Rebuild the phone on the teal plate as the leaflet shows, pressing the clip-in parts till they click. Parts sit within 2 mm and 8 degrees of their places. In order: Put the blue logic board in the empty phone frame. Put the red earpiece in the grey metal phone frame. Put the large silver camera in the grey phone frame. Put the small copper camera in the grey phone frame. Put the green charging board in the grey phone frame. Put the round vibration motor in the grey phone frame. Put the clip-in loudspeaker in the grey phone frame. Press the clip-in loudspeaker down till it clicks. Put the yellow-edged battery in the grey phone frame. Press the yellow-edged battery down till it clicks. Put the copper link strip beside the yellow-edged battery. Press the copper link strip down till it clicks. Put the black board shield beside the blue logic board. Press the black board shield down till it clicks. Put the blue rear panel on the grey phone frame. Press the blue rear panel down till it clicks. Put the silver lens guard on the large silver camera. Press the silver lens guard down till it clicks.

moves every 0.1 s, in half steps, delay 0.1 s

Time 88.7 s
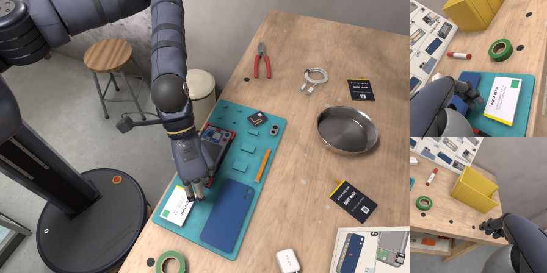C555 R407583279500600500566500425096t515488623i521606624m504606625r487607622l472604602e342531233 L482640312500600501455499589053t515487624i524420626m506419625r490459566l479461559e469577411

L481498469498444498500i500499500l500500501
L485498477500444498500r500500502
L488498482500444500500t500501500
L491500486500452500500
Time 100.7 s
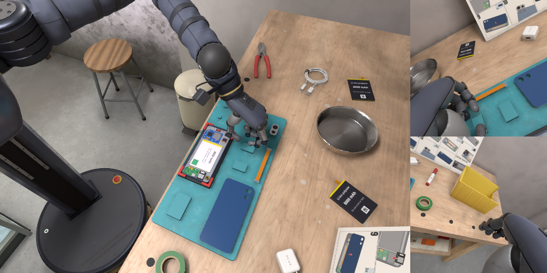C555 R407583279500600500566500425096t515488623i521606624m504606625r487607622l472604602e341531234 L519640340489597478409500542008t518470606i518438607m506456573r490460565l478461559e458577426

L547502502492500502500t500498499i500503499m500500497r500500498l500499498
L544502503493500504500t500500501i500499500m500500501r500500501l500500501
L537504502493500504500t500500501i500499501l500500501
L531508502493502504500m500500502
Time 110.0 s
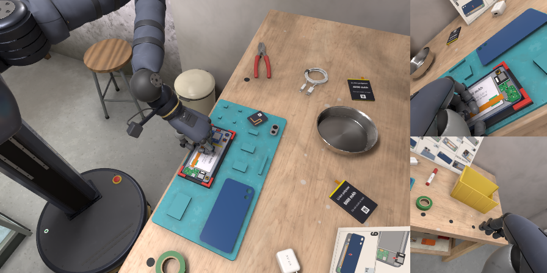C555 R407583279500600500566500425096t515488623i521606624m504606625r487607622l472604602e342531233 L485649341502600499407502537003t518467606i518440606m506456574r490460566l479461559e457577428

L498492500i499496506
L500484500i499496504
L500476500
L498470500i500501498
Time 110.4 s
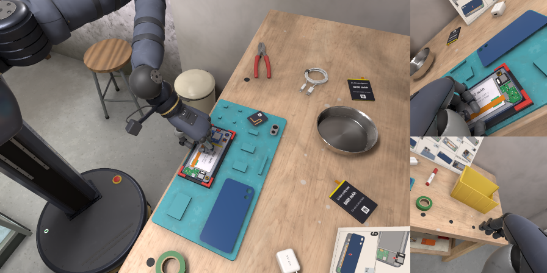C555 R408583279500600500566500425096t515488623i521606624m504606625r487607622l472604602e342531233 L485645341500600500407500537006t518467606i517436612m506456574r490460566l479461559e456577429

L498470500i501503496
L500478500
L502486500
L500494500
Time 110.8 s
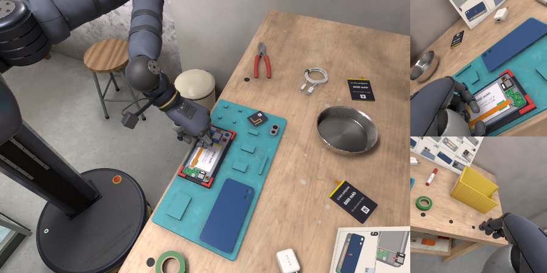C555 R407583279500600500566500425096t515488623i521606624m504606625r487607622l472604602e342531233 L485640341500600500407500538004t518467606i518439608m506456574r490460566l479461559e455577430

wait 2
L500500500
Lt500501501i499499502m500500501
Lt500507509i499490511m499499510
Lt500524518i499475517m498491532
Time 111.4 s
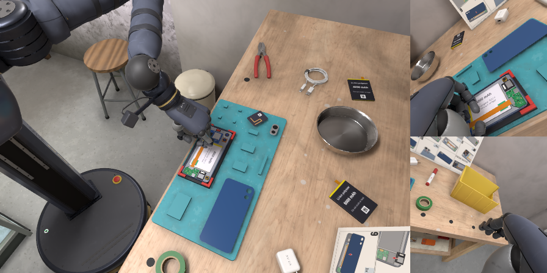C555 R407583279500600500566500425096t515488623i521606624m504606625r487607622l472604602e342531233 L485640341500600500407500537007t518469609i517436612m506457577r490460566l479461559e455577430

Lt499537516i502463514m497457548
Lt500536507i506468505m500442539
Lt498522499m502455517
Lt498510498i504494498m503474501
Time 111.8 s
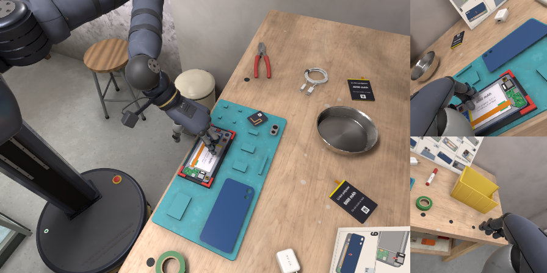C555 R407583279500600500566500425096t515488623i521606624m504606625r487607622l472604602e342531233 L485640341500600500407500537093t517509624i522397625m505404626r490460566l479461559e455577430

Lm501489499
hold
hold
L507500505500514500500t500492501i500512501m500510500
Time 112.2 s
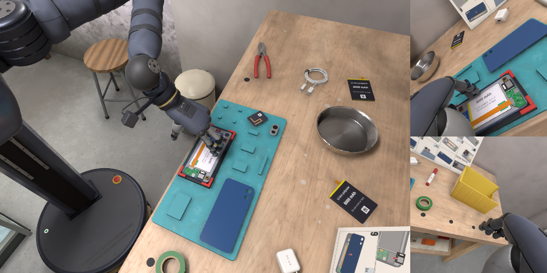C555 R407583279500600500566500425096t515488623i521606624m504606625r487607622l472604602e342531233 L485640341500600500407500538096t515512623i523395624m506394625r490460566l479461559e455577430

L519500510500530500500t500488501i500516501m500512500e471506525
L526500517500550500500t500485501i500514501m500512500e460508533
L533500522500564500500t500487500i501513500m500512500e465496530
Re500496500 L540500524498562500500t499487500i500512500m500512500e477480519
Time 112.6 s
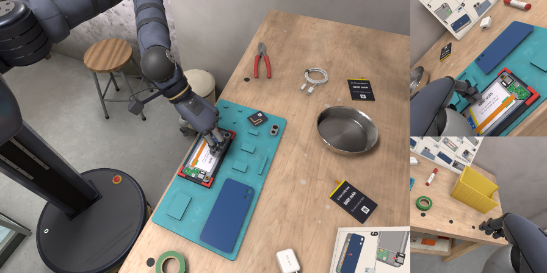C555 R407583279500600500566500425096t515488623i521606624m504606625r487607622l472604602e342531233 L490640344500600501426499567071t515497624i523413626m506408625r490460566l479461559e448577436

Re500500502 L542502526498554500500t500487500i500512500m500512500e491476506
L544500525500552498500t500488500i500505500m500512500
L547498527500552498500t500497500i500505500m500505500
L545500527500554500500t500498500m500505500
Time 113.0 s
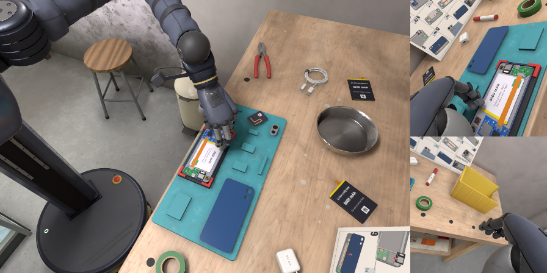C555 R407583279500600500566500425096t515488623i521606624m504606625r487607622l472604602e342531233 L500640350500600500459500591045t515483624i524423625m506423625r490460566l479461559e448574436

L547500531500558500500t500502500i500501500m500501500
L554500531500564500500t500496500i500502500m500503500r500500499l500500499
L558502533500570500500t500499500i500501500m500501500r500500501l500501500
L560500534500572500500t500495500i500503500m500503500r500500499l500500499
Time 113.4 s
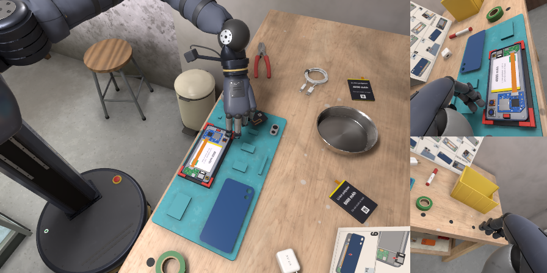C555 R407583279500600500566500425096t515488623i521606624m504606625r487607622l472604602e342531233 L512640357500600500505500600041t515482624i524426625m506425625r490460565l478461559e456576428

L559500535500572498500t500499500i500499500m500501500r500500501l500500501
L554500531500572498500t500499500
L542500526502574500500m500499500
L532500518502574500500
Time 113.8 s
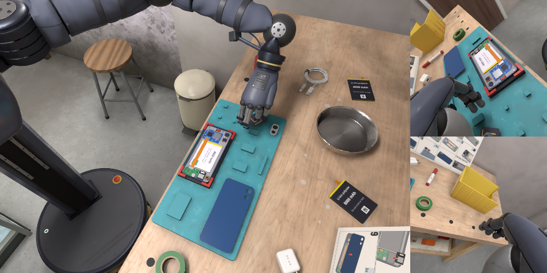C555 R407583279500600500566500425096t515488623i521606624m504606625r487607622l472604602e342531233 L523640364500600499557501582040t515481624i524426625m506426625r490460566l478461560e470578410

L523502513502566500500l501500500e541504405
L517502511504548499500
L512498508504530499500
L503500505502514500500
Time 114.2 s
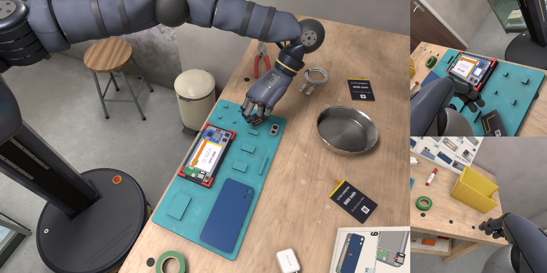C555 R407583279500600500566500425096t515488623i521606624m504606625r487607622l472604602e342531233 L528640366500600499583501555040t515481624i524425625m506426625r490460566l479461560e476580394

hold
hold
L500500500502500500500
L502506500
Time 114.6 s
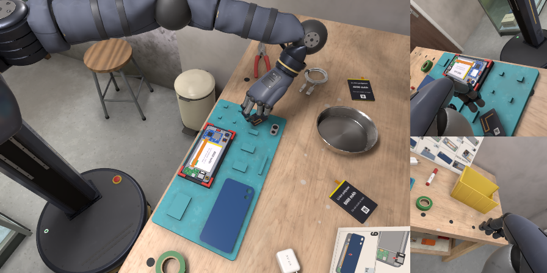C555 R407583279500600500566500425096t515488623i521606624m504606625r487607622l472604602e342531233 L528640366500600499584500554040t515481624i524425625m506426625r490460566l479461560e477580393

L502516500
L500522502
L500520502
L500514500
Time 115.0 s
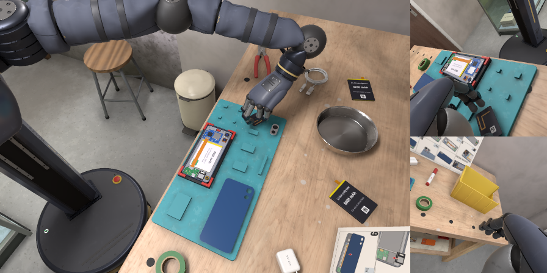C555 R407583279500600500566500425096t515488623i521606624m504606625r487607622l472604602e342531233 L528644367500600500584500554040t515481624i524425625m506426625r490460566l479461560e477582391

L500510498
hold
L500502500
Lt500497500i500503500m500503500
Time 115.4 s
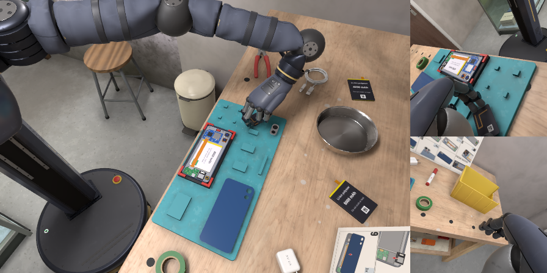C555 R407583279500600500566500425096t515488623i521606624m504606625r487607622l472604602e342531233 L528646366500600500584500554040t515481624i524425625m506425625r490460566l479461560e477582391

Lt500495500i500505500m500505500
Li500505500
Lt500495500i500505500m500501500
Lt499500500i500505500
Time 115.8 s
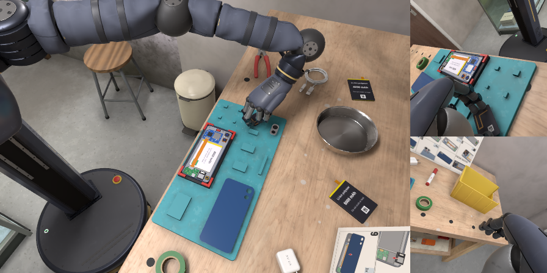C555 R407583279500600500566500425096t515488623i521606624m504606625r487607622l472604602e342531233 L528645366500600500584500554034t515478625i524430626m506428626r490460566l479461560e477582391

Lt500499500i500501500m500502500
Lt501494499i500503499m500504499r500500498l500500499
Lt501494499r500500497l500500497
hold
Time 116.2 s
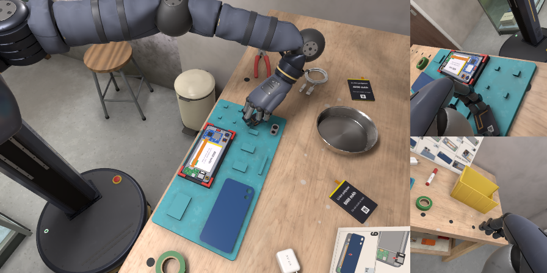C555 R407583279500600500566500425096t515488623i521606624m504606625r487607622l472604602e342531233 L528645366500600500584500554033t515478625i524431625m506428626r490460565l479461559e477582391

Lr500500497l500500497
Lr500500497
Ll500499498
hold
Lr500499499
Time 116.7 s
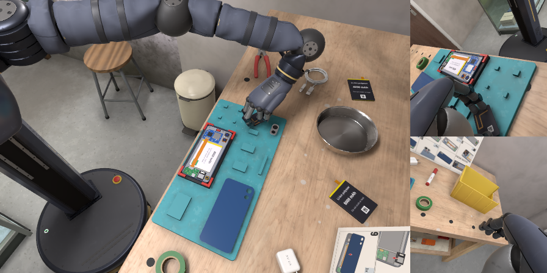C555 R407583279500600500566500425096t515488623i521606624m504606625r487607622l472604602e342531233 L528645366500600500584500554034t515478625i524431625m506428626r490460561l478460555e477582391

L500498500
L500494500500498500500
L500490500500488500500
L498486500500474500500
L493484497500454500500
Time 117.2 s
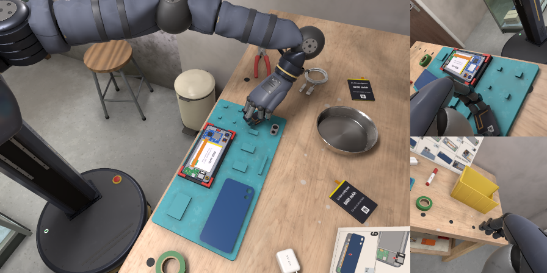C555 R408583279500600500566500425096t515488623i521606624m504606625r487607622l472604602e342531233 L528644366500600500579500562034t515478625i524431625m506428626r490459560l478460555e476581395

L489484496500438500500
L480486494500432498500
L471486490498432498500
L462490484498430500500
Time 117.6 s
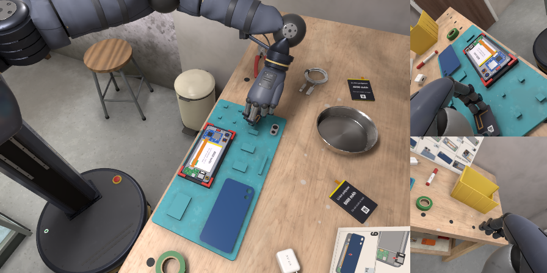C555 R408583279500600500566500425096t515488623i521606624m504606625r487607622l472604602e342531233 L524641365500600501540499592033t515478625i524431625m506428626r490459560l478460555e467578415

L453494479498430500500
L448498478498430500500
Re500500500 L448500478498430500500e436494565
L449500480500434498500e442496553
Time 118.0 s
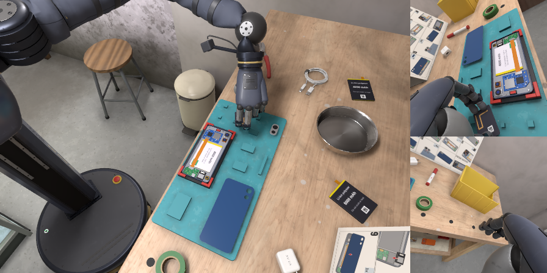C555 R407583279500600500566500425096t515488623i521606624m504606625r487607622l472604602e342531233 L514640361500600501488499599033t515478625i524431625m506428626r490459560l478460555e453576432

L451498480500436498500
L457500481498438500500
L463500481498442500500
L466500485498444500500
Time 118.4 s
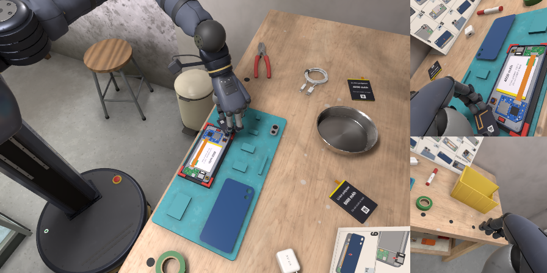C555 R407583279500600500566500425096t515488623i521606624m504606625r487607622l472604602e342531233 L504640356500600501444500583033t515478625i524431625m506428626r490459560l478460555e445572438

L471500488498442500500e490504508
L478500490500442500500e500516502
L484502491500450500500e509510494
L488504492500462500500
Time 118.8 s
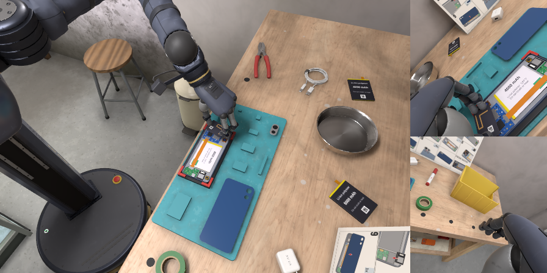C555 R407583279500600500566500425096t515488623i521606624m504606625r487607622l472604602e342531233 L499640354500600500416500554033t515478625i524431625m506428626r490459560l478460555e444573439

L493508495500478500500
L498508498
hold
L500502502
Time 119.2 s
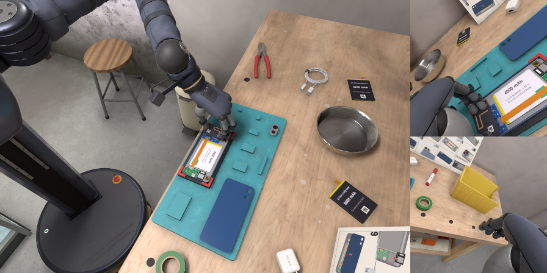C555 R407583279500600500566500425096t515488623i521606624m504606625r487607622l472604602e342531233 L498642354501600500411501545033t515478625i524431625m506428626r490459560l478460555e446574438

hold
hold
L500502498500498500500
L500504498500496500500
L500506500500496500500
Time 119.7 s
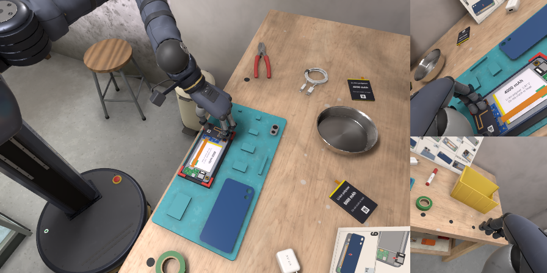C555 R407583279500600500566500425096t515488623i521606624m504606625r487607622l472604602e342531233 L498642353500600500410501544033t515478625i524431625m506428626r490459560l478460555e446574437

hold
hold
Lt500497500i500502500m500502500r500499499
Lt499500501m500502501r500501506l501501505
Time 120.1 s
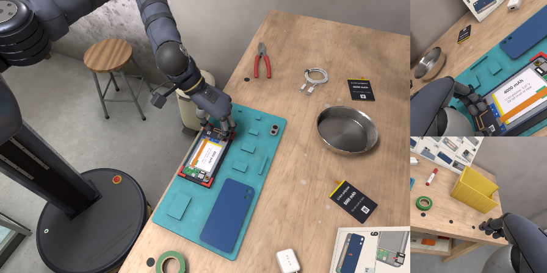C555 R407583279500600500566500425096t515488623i521606624m504606625r487607622l472604602e342531233 L498643354500600500410501543025t516473624i524433625m506431625r490459560l478460555e446574437

Lt499498501i500503501m500504501r500501506
Lt500497500i500503500m500505500
Lt500501500i500499500m500500499l500500501
Lt500511500i500490500m500491500
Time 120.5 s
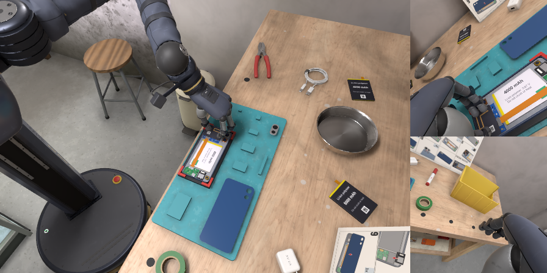C555 R407583279500600500566500425096t515488623i521606624m504606625r487607622l472604602e342531233 L498643354500600500410501543019t515470625i524437625m506436625r490460566l479461560e446574437

Lt500510500m500490500
Lt500508500
hold
Lt500501500
